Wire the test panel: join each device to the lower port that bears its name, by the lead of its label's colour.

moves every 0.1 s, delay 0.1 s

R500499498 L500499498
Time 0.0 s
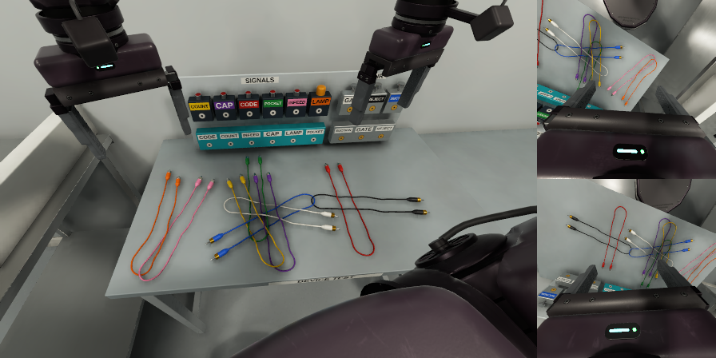C549 R551554337499600500412499452110e589489271 L455552314500600500412500453110e443480228 E472548

B500497497
B499490490
L501500499 B497480481
B496470473
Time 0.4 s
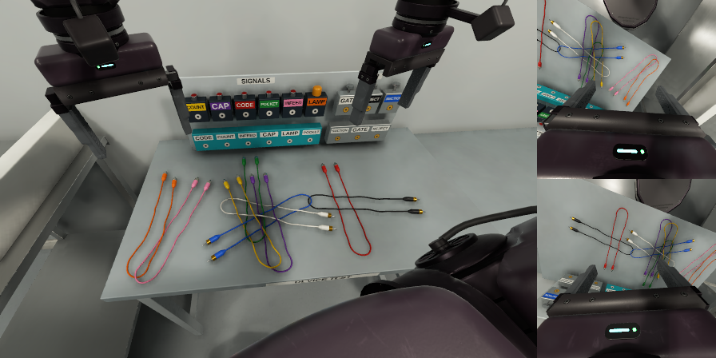C549 R552554337500600500412500452110e589489271 L456552314500600500412500453110e444480228 E472548

B495462465
B494455458
B493451453
B492448451
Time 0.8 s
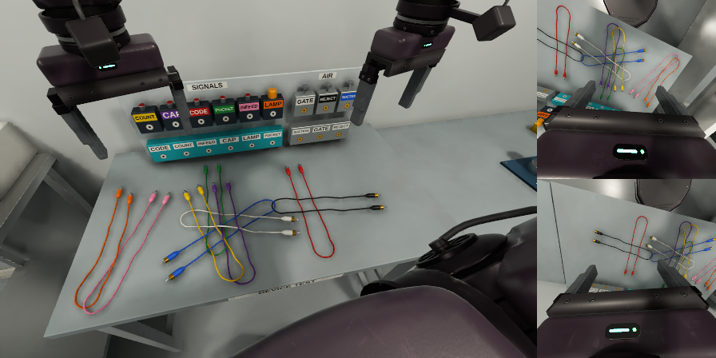C549 R552554337499600500412499452110e589489270 L456552314500600500412500453110e444480228 E472548

B491447450
B492448451
B493452454
B493457459
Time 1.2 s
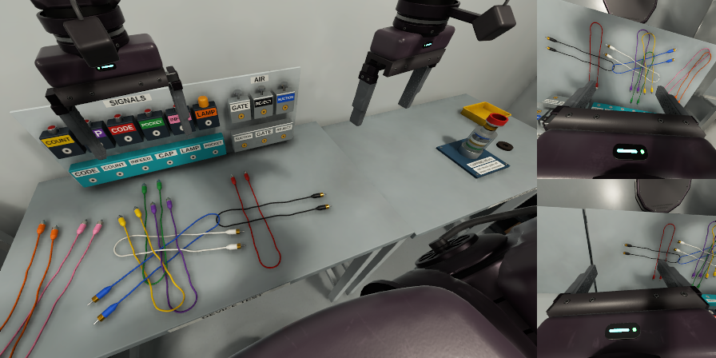C549 R551554337499600500412499452110e588489270 L455552314500600500412499453110e443480227 E472548

B494463465
R496498497 B496470472
B498479480
B499490490
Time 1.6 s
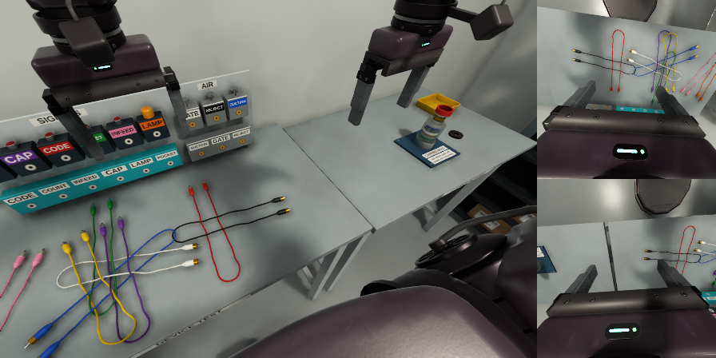C549 R550554337499600500412499452110e587489270 L455552314499600500412499453110e442480227 E472548

hold
hold
hold
hold
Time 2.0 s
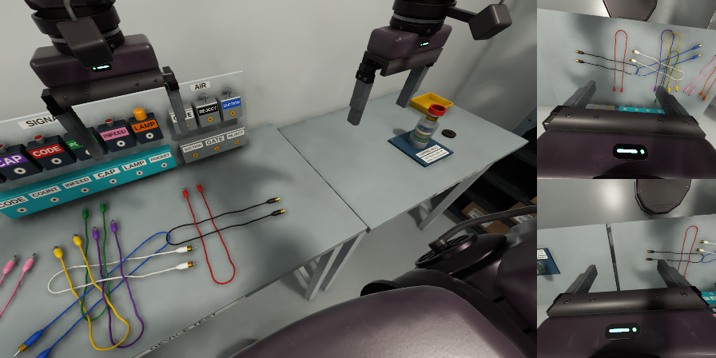C549 R551554337500600500412500452110e589489271 L455552314500600500412500453110e444480228 E472548

hold
hold
hold
hold
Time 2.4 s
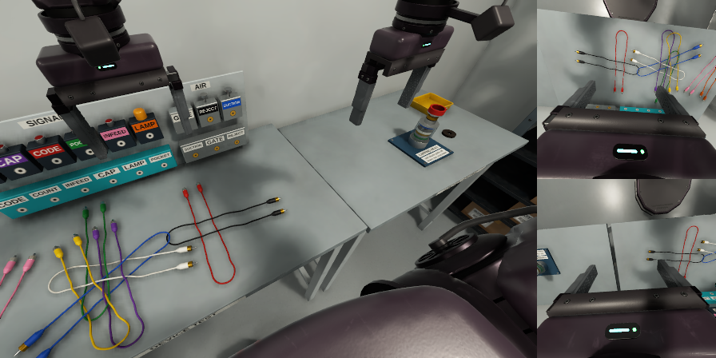C549 R551554337499600500412499452110e588489270 L455552314500600500412500453110e443480228 E472548

hold
hold
hold
L500501500501498500500
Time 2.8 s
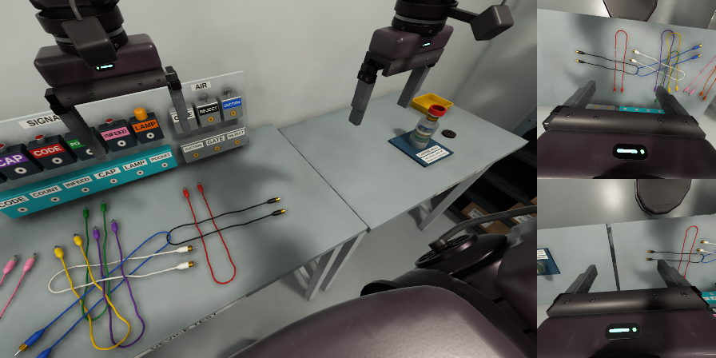C549 R551554337499600500412499452110e589489271 L455552314500600500412500453110e444480228 E472548

L498504501501495499500
L495507503502491498500
L493510505504487497500
L491513506505483496500
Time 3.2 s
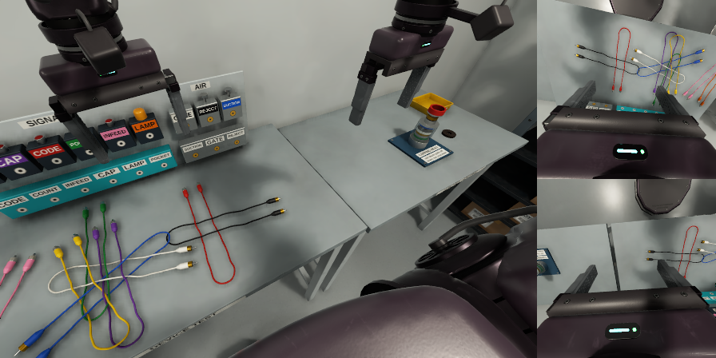C549 R551554337499600500412499452110e588489271 L454556316502600503419504441110e438481229 E472548

L490515507505480495500
L489517508505476495500
L486520509505472494500
L484522509505469493500
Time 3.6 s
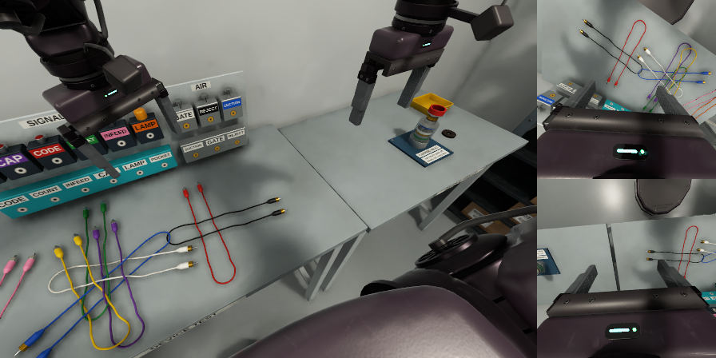C549 R551554337499600500412499452110e589489271 L450562320507599511441513420110e430484231 E472548

L481524508505466492500
L478525507506464491500e462521504
L476527505506462491500e460525503
L473528503505459491500e462527502
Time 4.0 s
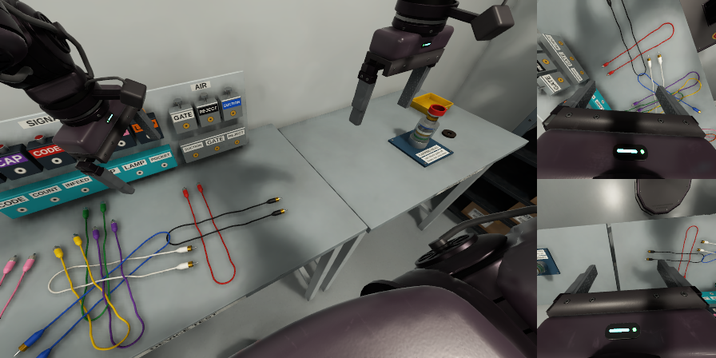C549 R551554337499600500412499452110e589489271 L439575324510596526501526403110e410494232 E472548

L470528501505457490500e463530499
L468528498506457490500e464532496
L465528495506456490500e466534493
L463528492506456490500e469535491
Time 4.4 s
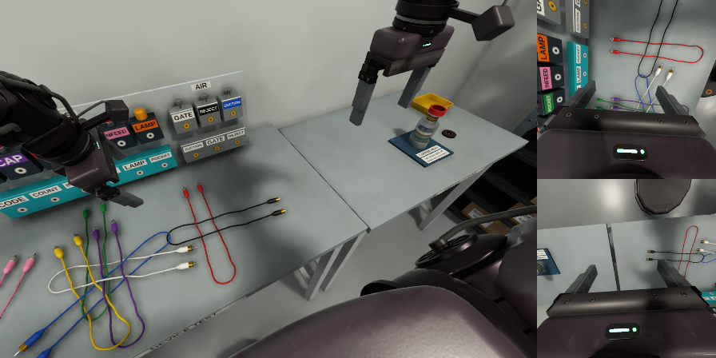C549 R552554337499600500412499452110e589489270 L427587324504593537557528423110e398504231 E472548

L461528488507456491500e472535488
L460526484507457491500e475534485
L461524481508459492500e478534483
L461522478509460494500e482532482
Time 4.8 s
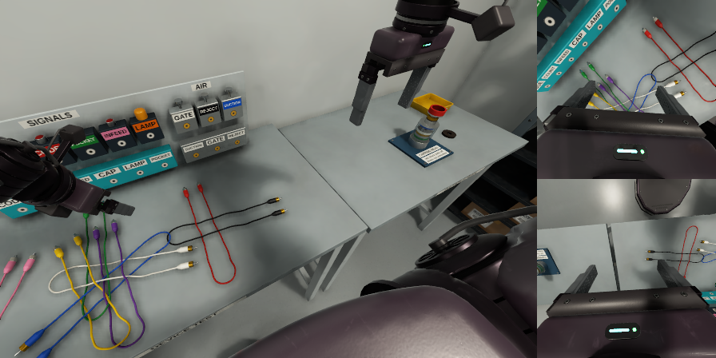C549 R552554337499600500412499452110e589489271 L408601318488588545597521486110e383523223 E472548

L462520476509462495500e486528482
L464517475509466495500e489526481
L467514475509469496500e491524481
L470512475509472498500e493521482
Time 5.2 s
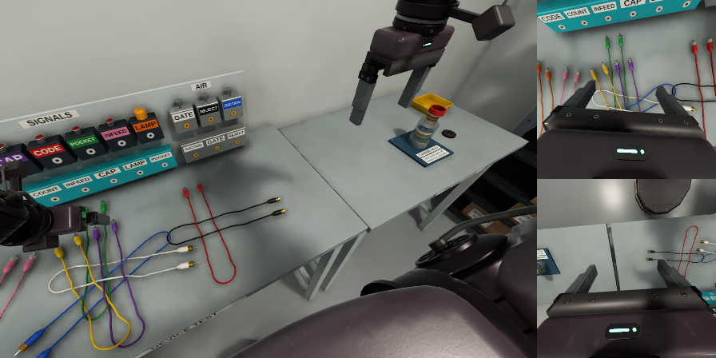C549 R552554337499600500412499452110e589489271 L394608309471584546593512535110e378533215 E472548

L474509476509475499500e495518484
L477507477508479499500e497514486
L482505480506483500500e498511488
L486503484505486500500e499508490
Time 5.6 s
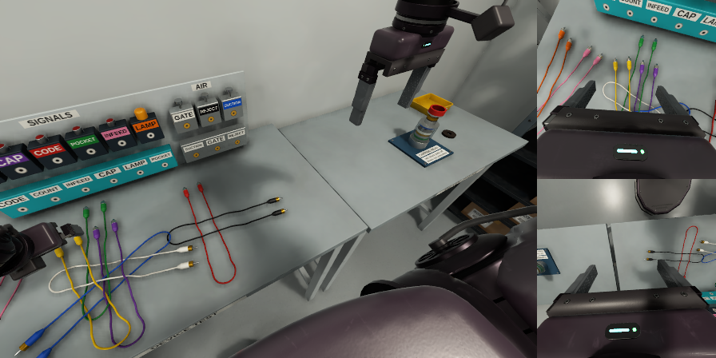C549 R552554337499600500412499452110e589489271 L381612298456579543572503569110e375542206 E472548

L490502488504490500500e499507494
L493501492503494501500
L497500496
L500500498500499500500
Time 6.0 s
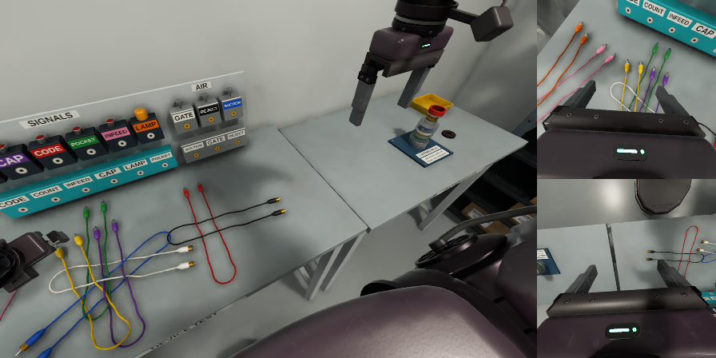C549 R552554337499600500412499452110e589489271 L378613294451577542565500576110e375544203 E472548

hold
hold
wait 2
L501499499
L501498498
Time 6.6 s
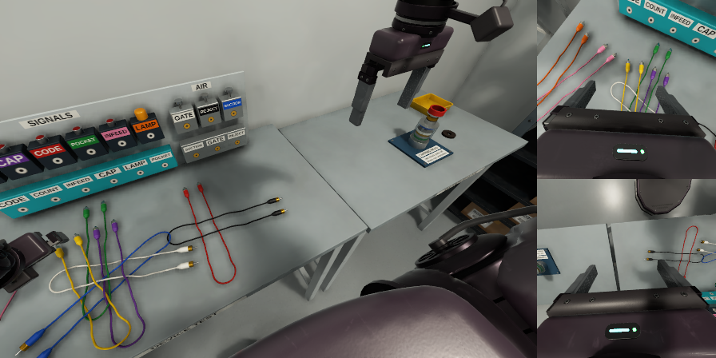C549 R552554337499600500412499452110e589489271 L378613294451577541564500577110e375544203 E472548

hold
L501499499
hold
hold
L495509504500500500460
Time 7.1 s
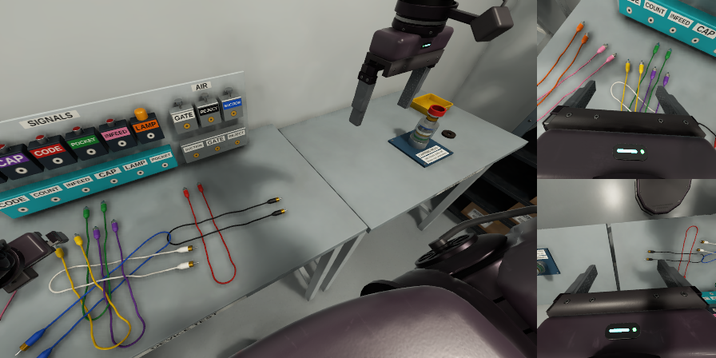C549 R552554337499600500412499452110e589489271 L378613294451577541564500576110e375544203 E472548

L488520510500500500460
L483528516501500500460
L480533518501501500460
L483528515501501500460
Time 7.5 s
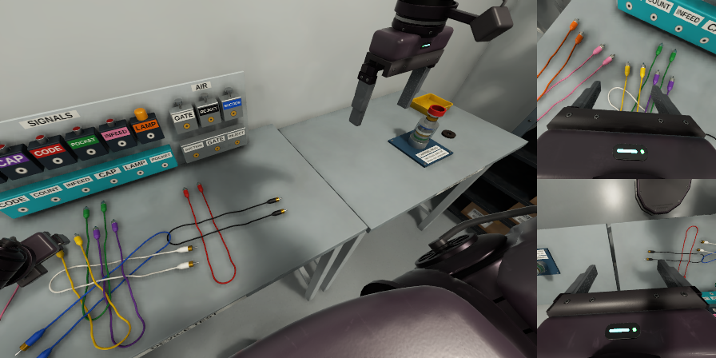C549 R552554337499600500412499452110e589489271 L371625301451577542565500576077e375548206 E472548

L488519510500500500460
L494509505500500500460
L499502501501500500472
L501499499
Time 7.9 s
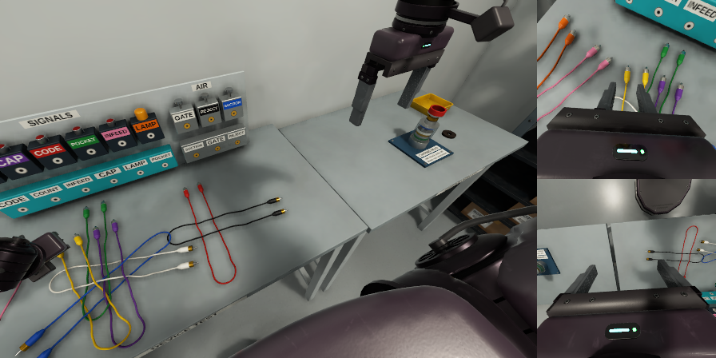C549 R552554337499600500412499452110e590489271 L368630304451577542565500576030e375550208 E472548

hold
hold
hold
L496506504
L491514508e500501512
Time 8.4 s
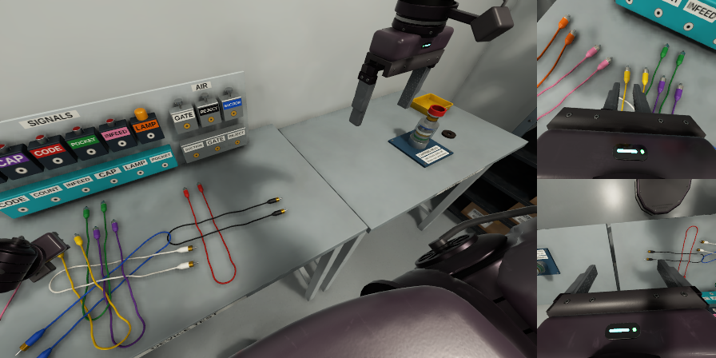C549 R552554337499600500412499452110e589489271 L367631304451576542565499576023e375550209 E472548

L488520511
L486520513
L489518510500499500500
L492514507
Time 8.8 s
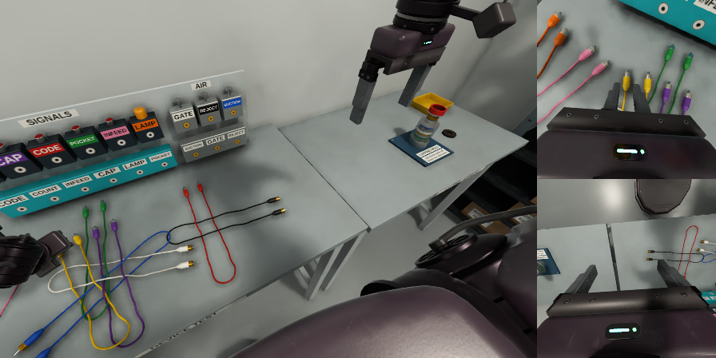C549 R552553337499600500412499452110e589489271 L362639309451577542564500577023e376552215 E472548

L493511505
L494509504
L497504502
L500501500
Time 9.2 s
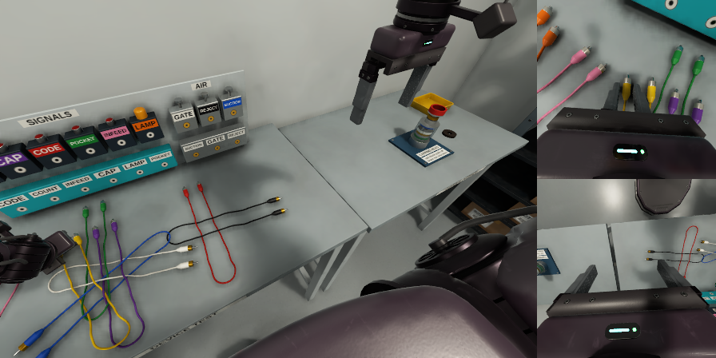C549 R552553337499600500412499452110e589489270 L359644312451577541564500577023e376553217 E472548

hold
L501499499500500500477
hold
hold
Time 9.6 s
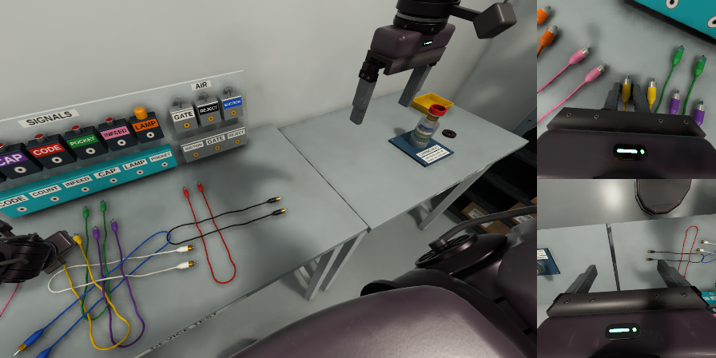C549 R552553337499600500412499452110e589489270 L359644312451577541564500577023e376553217 E472548

hold
hold
hold
hold
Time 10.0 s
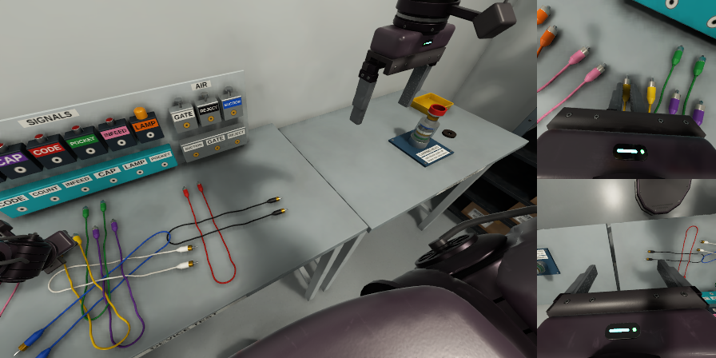C549 R552553337499600500412499452110e589489270 L359644312451577541564500577012e376553218 E472548

L500499499
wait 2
L502488499500501500500
L503477500500503500500
L497473511500508500500
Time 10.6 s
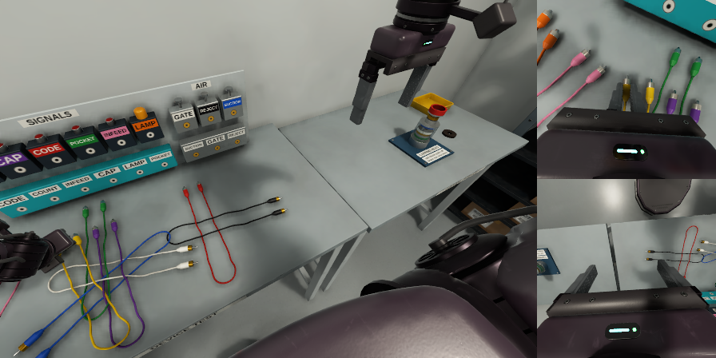C549 R552553337499600500412499452110e589489270 L359639312452577542566499575012e376552215 E472548

L489476524500513500500
L483484535500516500500
L480493539500517500500e503497523
L481497537501516500500e504498526
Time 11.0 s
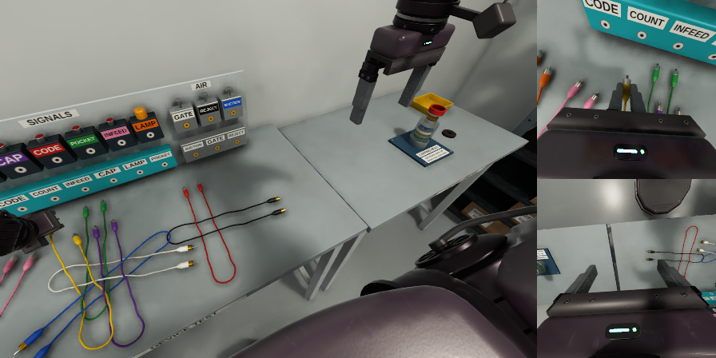C549 R552554337499600500412499452110e589489271 L352633326463577551581500559012e377550220 E472548

L483498533501514501500
L487499525501509501500
L491499517
L496499508500501500500
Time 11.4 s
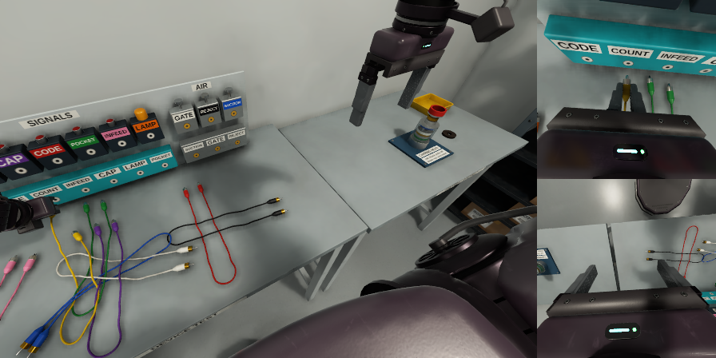C549 R552554337499600500412499452110e590489270 L346633338470577557588500547012e379551229 E472548

hold
hold
L500499499
L500500500
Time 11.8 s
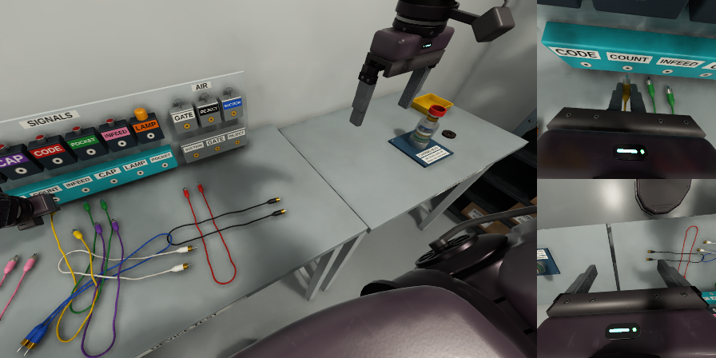C549 R552554337499600500412499452110e590489271 L345633339470577557589500546012e379551230 E472548

L498501504
L496502508501499500500
L497501508
L497500505
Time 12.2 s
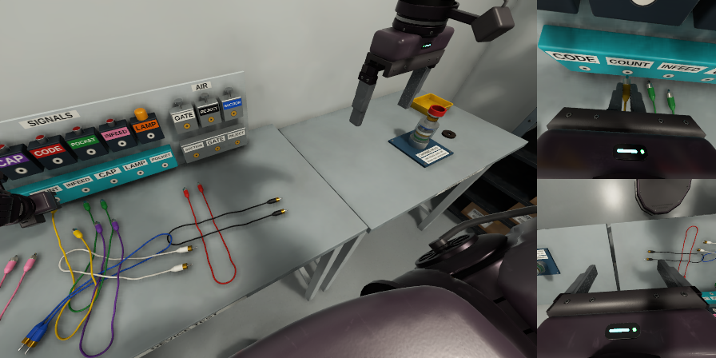C549 R552554337499600500412499452110e590489270 L344634342470576557588499547012e381552233 E472548

L498498504
L498499503
hold
hold
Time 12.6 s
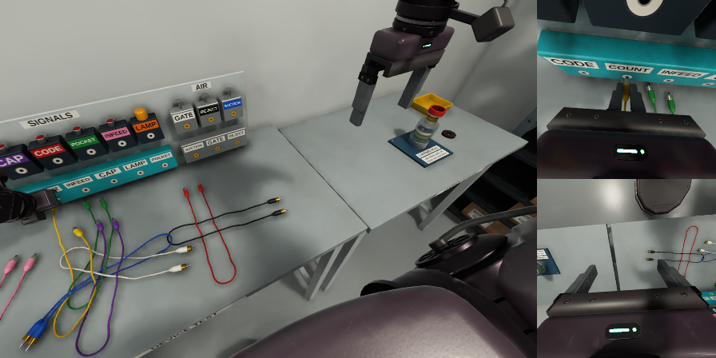C549 R552554337499600500412499452110e589489271 L343634343470577557588499547012e381553235 E472548

hold
hold
L498499504
L496499507
L494499510
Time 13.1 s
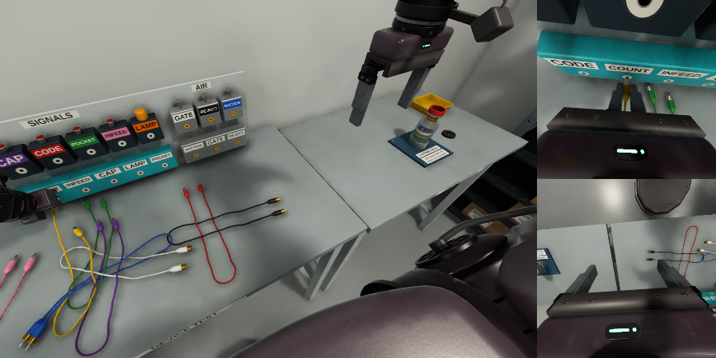C549 R552554337499600500412499452110e589489271 L343634344470577557588499547012e382553237 E472548

L493499512
hold
hold
L498499503
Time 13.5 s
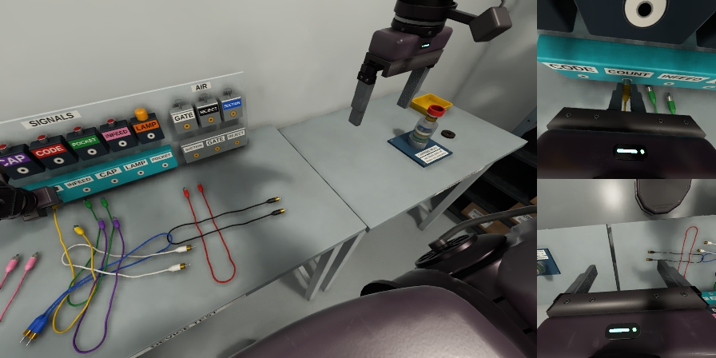C548 R551554338499600500412499452110e588489273 L342634346471578556588499547012e382554241 E472548

L501499497
L502499496
hold
hold
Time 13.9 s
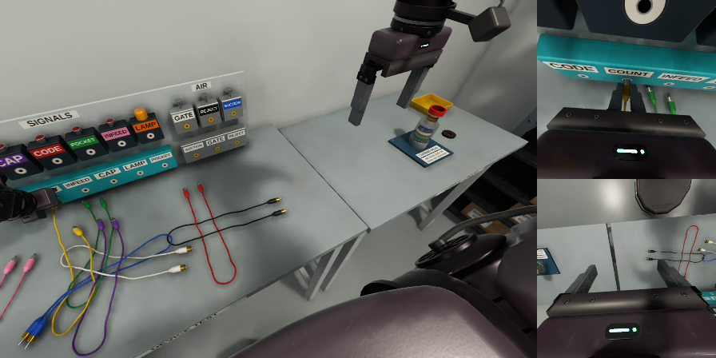C549 R552554337500600500412499452110e590489270 L343634344470576557588499547012e382553235 E472548

hold
L502498498499500500511
hold
hold
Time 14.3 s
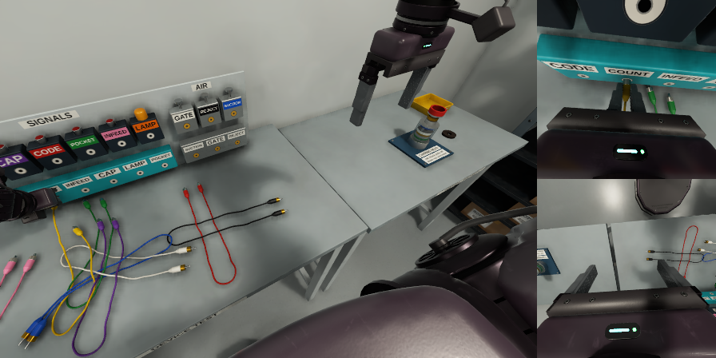C549 R552554337499600500412499452110e590489270 L343634344470577557588500547012e382553236 E472548

hold
L501498497
L503492493
L507485487
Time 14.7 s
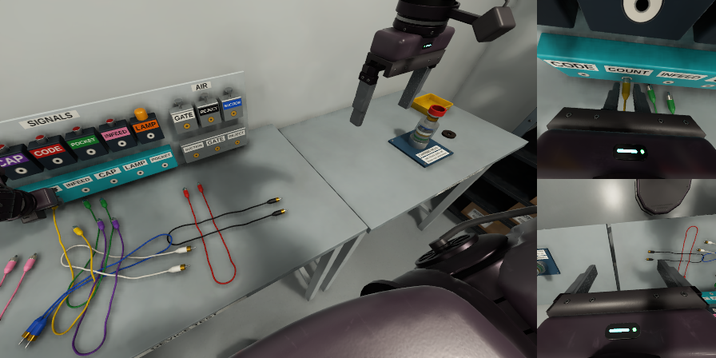C549 R552554337499600500412499452110e590489270 L343634344470577557588500547023e382553236 E472548

L515481480501496500500
L522484475500491500500
L527493475500488500500
L529501479500485500500
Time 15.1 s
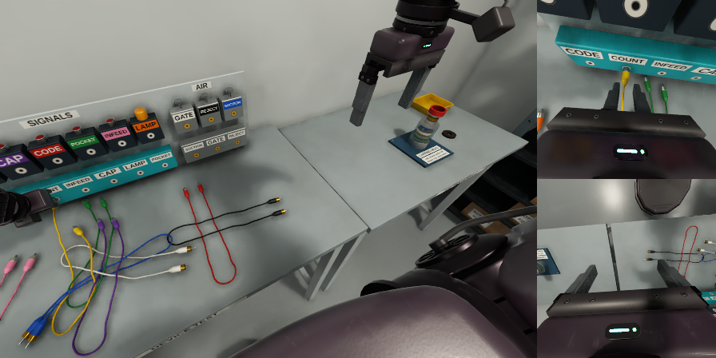C549 R552554337499600500412499452110e590489271 L351627335465576554583500555023e378548225 E472548

L529506480500483500500e502498506
L529507481499483500500e504500512
L527506481499484500500e505503514
L525506482500486500500
